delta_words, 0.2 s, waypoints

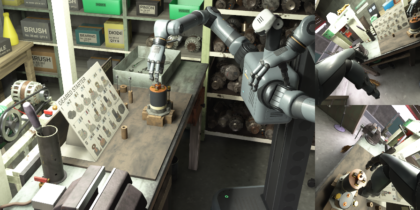R -2 803 1696, -2 100 0, -36 -1 -93, 69, tips 17 4 123, 27 90 125, 6 90 124, -13 40 67. L 370 599 1197, 0 100 -1, 100 0 8, 96, tips 17 13 122, 29 -106 123, 6 -107 125, -18 -107 121. Base. Camera 1848, 0 49 87, 100 1 0

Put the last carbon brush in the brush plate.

R down 17 near 13 ccw 4 open 1t500500500i500500500m500500500r500500499 L right 0 tipaway 0 B500500500
